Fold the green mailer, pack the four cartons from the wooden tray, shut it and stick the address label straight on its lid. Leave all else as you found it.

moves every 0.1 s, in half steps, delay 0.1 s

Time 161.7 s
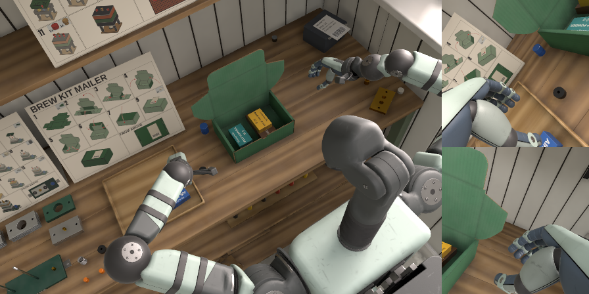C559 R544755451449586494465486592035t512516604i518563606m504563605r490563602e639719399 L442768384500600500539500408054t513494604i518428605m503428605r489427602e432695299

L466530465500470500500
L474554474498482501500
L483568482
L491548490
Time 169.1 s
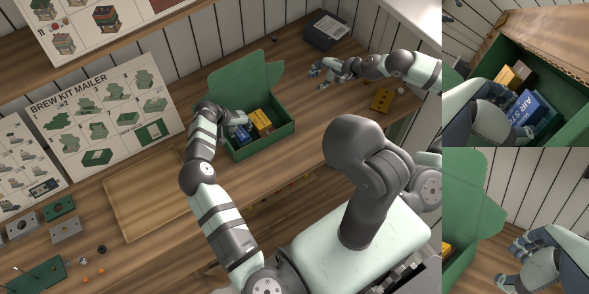C559 R544755451449586494465486592035t512516604i518563606m504563605r490563602e639718399 L484789430500600500412500453033t513484604i518438605m503438605r490439603e461716352

Lt500506500m500494500
Lt500504500i500497500m500497500
Lt500501500
hold
Lt500499500
hold
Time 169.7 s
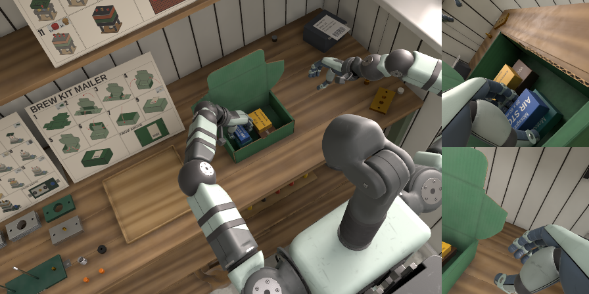C559 R544755451449586494465486592035t512516604i518563606m504563605r490563602e639718399 L484789430500600500412500453044t513489604i518433605m503433605r490432603e461716352

hold
L501454496
L499412496
L493406489499496498500
L485426481497490495500t500499500i500501500m500501500r500501500
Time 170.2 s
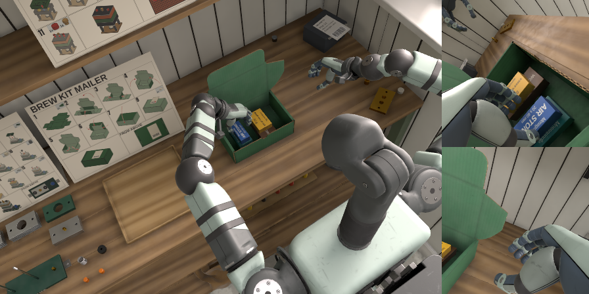C559 R544755451449586494465486592035t512516604i518563606m504563605r490563602e639718399 L483777430500600500412500452044t513489604i518433605m503433605r490432603e461711351

L475448477493482489500t500494500i500503500m500502500
L474466478492474486500t500499500i500501500m500501500r500502500e467498476
L471478475490470484500t500495500i500503500m500502500
L470482471490470484500t499500500i500501500r500502500
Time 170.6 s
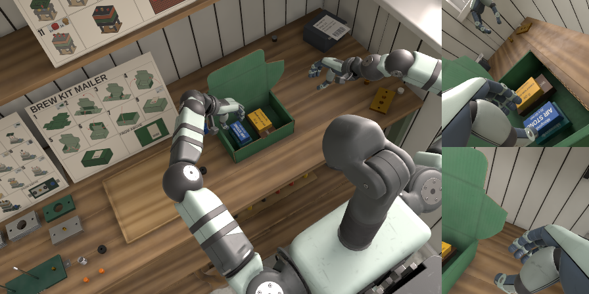C559 R544755451449586494465486592035t512516604i518563606m504563605r490563602e639719399 L479767426509600496421504439039t513486604i518434605m503434605r490433603e455705345

L467482469490470484500t500496500i500503500
L467482469490470484500t500501500i500501500m500501500r500502500
L467484469490468484500m500501500
L465484470490468484500t500501500i500501500m500502500
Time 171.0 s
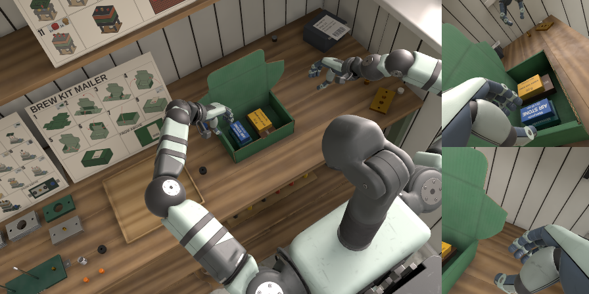C559 R544755451449586494465486592035t512516604i518563606m504563605r490563602e639719399 L472763420522597491438507422036t513484604i518436605m503436605r490435603e446704336

L465482468489470482500
L467484467489470482500t500499500r500502500
L467484469490470484500t500496500i500502500
L465484470490470484500t501489498i500507499m500503499
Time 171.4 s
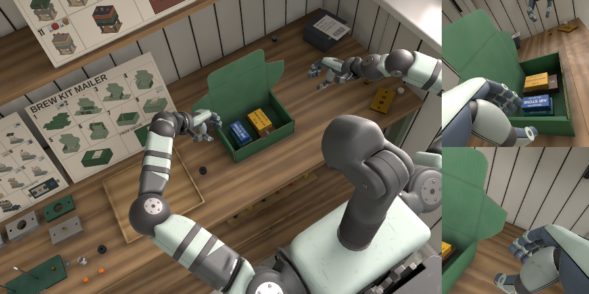C559 R544755451449586494465486592035t512516604i518563606m504563605r490563602e639719399 L465759413537593490460506409035t513485604i518437605m503437605r490437603e438705326

L466484474490470484500t500498500i500501500m500502500
L466486480490470484500t500494499i500504499m500503500r500501500
L468488488492470484500t499504501i500498500m500500501
L471492493495472481500
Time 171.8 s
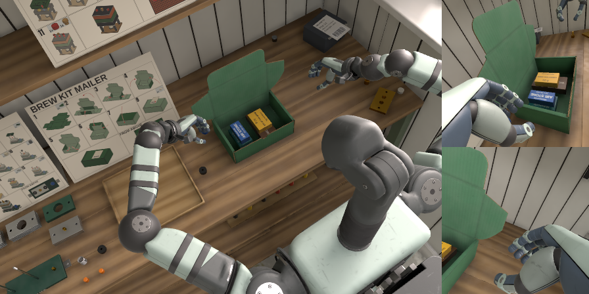C559 R544755451449586494465486592035t512516604i518563606m504563605r490563602e639719399 L458756409550587493483502402025t513478604i518442605m503440605r490438603e433706318

L474494496501472479500
L475494500507472478500
L476494502508474475500
R498498501499500502500 L475496507508474475500
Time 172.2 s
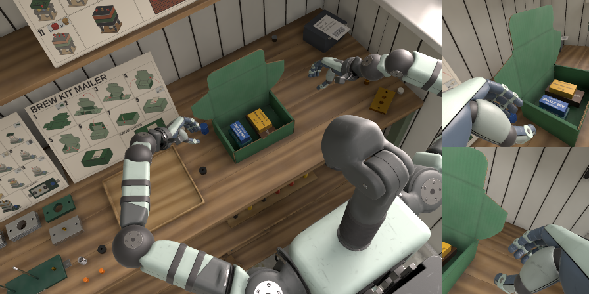C559 R544755451449586494465486592035t512516604i518563606m504563605r490563602e639719399 L452754409564577507505505400030t512482604i518440605m503439606r490438603e429711311

R493498514493500512500 L476498510508474477500
R487498528486500524500t501500500i500499500m500499500r500499500 L476498512507474478500
R485498537483502529500 L477498514507472478500
R485498537483502531500t500501500 L479498516508472477500
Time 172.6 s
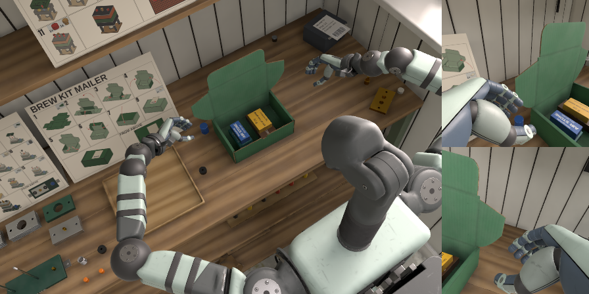C559 R541755455439578488467489594034t512516604i518563606m504563605r490563602e638719399 L447753413573564524526507404030t512482604i518440605m503439606r490438603e426718306

R484498535485500531500t500504500i500497500 L479498514508474477500e493538487
R484498535485500531500t500501500i500499500m500499500r500499500 L481496513508474475500
R484498535483502531500t500502500i500498500 L483498513508472475500
R484500535483502531500t500499500i499500500 L487500514508474477500
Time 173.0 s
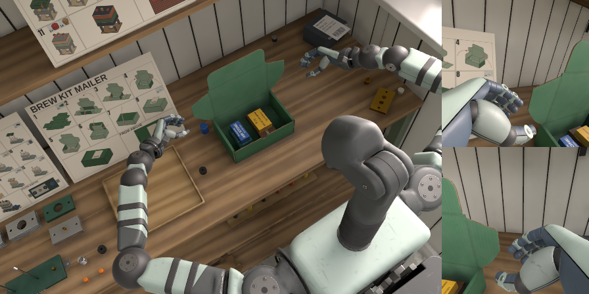C559 R537754464423560479469493595031t513518604i518561605m504562605r490562602e635720402 L442752417577548543546506412030t512482604i518440605m503439606r490438603e425726303

R483500531485500531500 L493502514507474478500
R478502528485500531500t500500501m500499500r500499500 L500504516507474478500
R469504523486502526500 L512510532505482486500
R463508516491502519500t500501500i501500500 L526514543503492495500
